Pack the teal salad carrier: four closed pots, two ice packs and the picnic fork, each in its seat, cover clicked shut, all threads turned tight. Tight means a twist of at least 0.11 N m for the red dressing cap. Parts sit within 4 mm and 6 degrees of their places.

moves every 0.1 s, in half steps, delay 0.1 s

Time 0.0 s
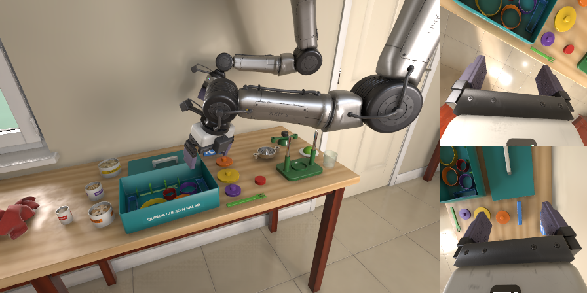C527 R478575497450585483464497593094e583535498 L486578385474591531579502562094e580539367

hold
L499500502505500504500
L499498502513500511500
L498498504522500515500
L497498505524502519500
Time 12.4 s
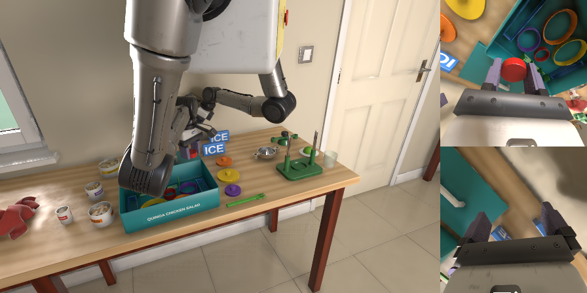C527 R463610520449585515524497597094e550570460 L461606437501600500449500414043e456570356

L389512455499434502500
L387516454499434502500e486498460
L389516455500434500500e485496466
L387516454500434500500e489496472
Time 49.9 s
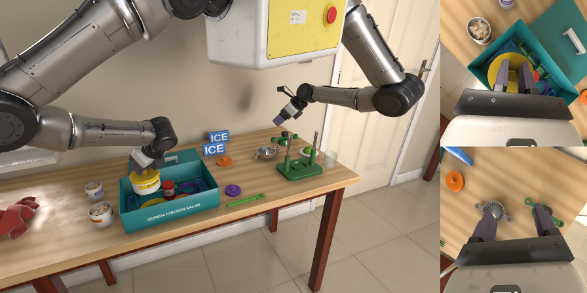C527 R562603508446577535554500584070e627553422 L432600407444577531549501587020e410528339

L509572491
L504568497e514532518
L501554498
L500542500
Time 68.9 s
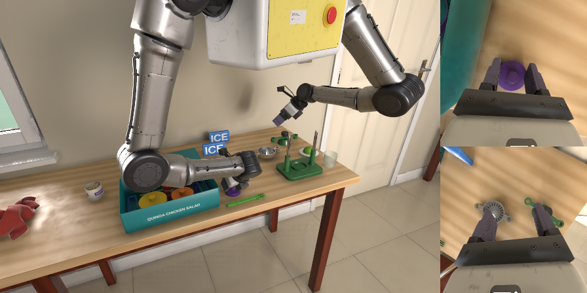C527 R562603508446577535554500584070e627553422 L502635432470579554587500549046e451570367

L500500500500500500467
hold
hold
hold
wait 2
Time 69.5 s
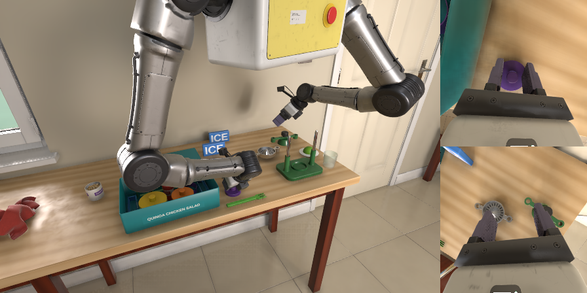C527 R562603508446577535554500584070e627553422 L502635432470579554587500549028e451570367

hold
hold
hold
L500500500500500500491
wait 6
L500478500
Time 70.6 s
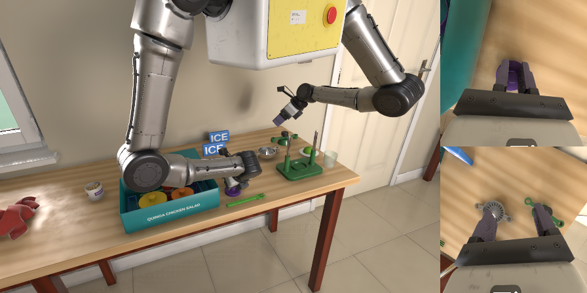C527 R562603508446577535554500584070e627553422 L502635432470579554587500549020e451570367

L496452498
L485424499e468486493
L469404500500498500500
L444406501
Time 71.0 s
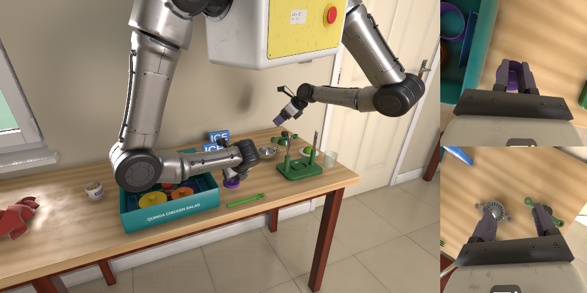C527 R562603508446577535554500584070e627552422 L498617432470579553587499550020e445567365

L420424499500496500500
L394456499
L377486500502496501500
L370498501502494501500
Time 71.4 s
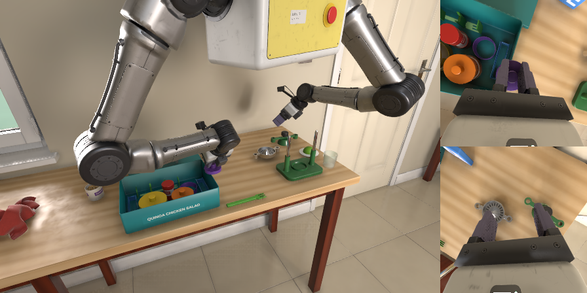C527 R562603508446577535554500584070e628552422 L478609431469579553586499552020e428557359

L373500500500494500500
L373500500499494502500
L373500500
L374500499500496500500
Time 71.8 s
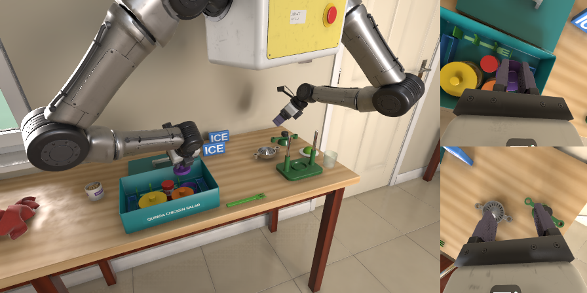C527 R562603508446577535554500584070e627552422 L450609432466579552584500555020e414542353

L374502499500494500500
L374500499500494500500
L374500499500496500500
L373500500500496500500
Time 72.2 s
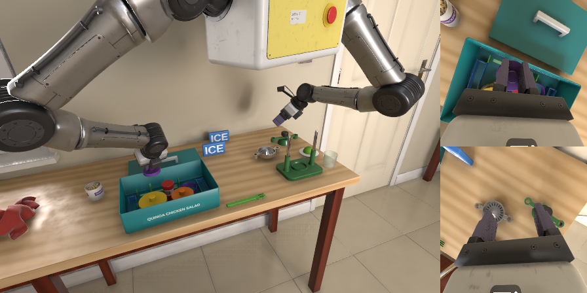C527 R562603508446577535554500584070e627552422 L419609431464579550581500558020e405528348

L376500499500494500500e475454497
L380500499500494500500
L389500499500496500500
L407506499500496500500
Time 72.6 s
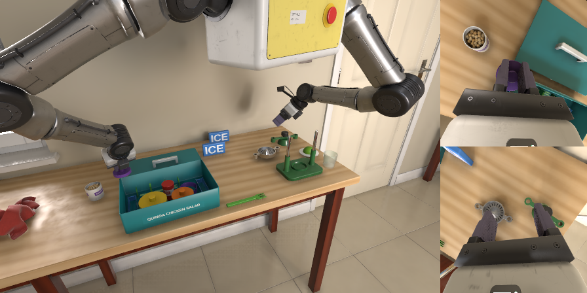C527 R562603508446577535554500584070e627553422 L396609431463579549579499561020e401520348

L427510500
L452518499
L471520499
L487514498
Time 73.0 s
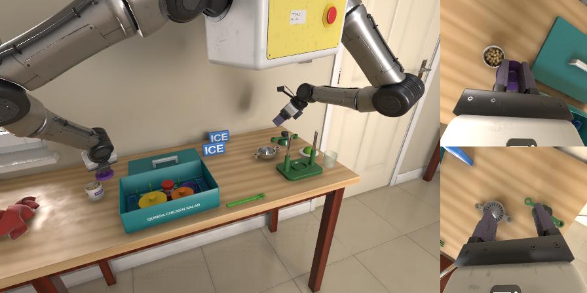C527 R562603508446577535554500584070e627553422 L384613431462579549579499562020e400520349

hold
hold
L502500501
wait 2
L478508500
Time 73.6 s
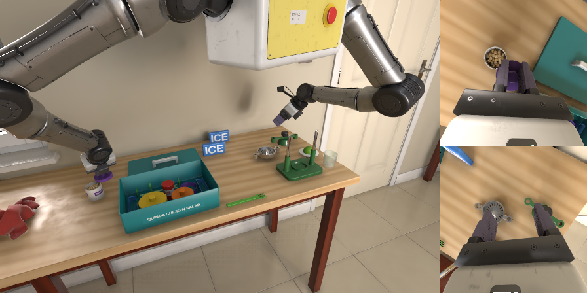C527 R562603508446577535554500584070e627553422 L384613431462579549578499562020e400520350

L455514500500498500500
L444518501
L447522499
L463524498
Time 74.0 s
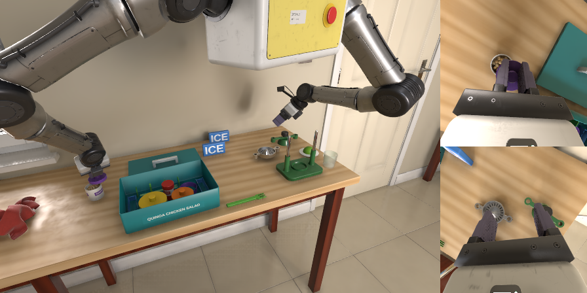C527 R562603508446577535554500584070e627553422 L375617431462579548578499563020e400522353

L482526500
L494530499
L500532500
L500530500
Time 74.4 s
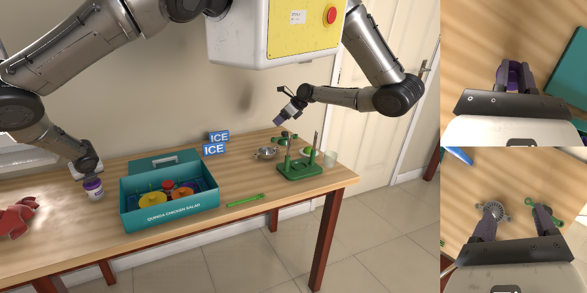C527 R562603508446577535554500584070e627553422 L371624431462579548578499563020e401526356

L500528500
L503524499
hold
hold
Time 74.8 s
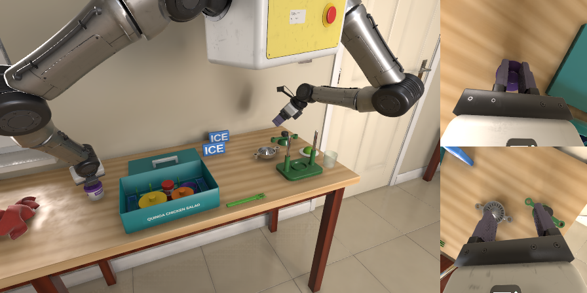C527 R561603508446577535554500584070e627552422 L371625431462579549578499563020e402527356

L503502499
L505482498
L518452500499504502500
L530428501500510500500
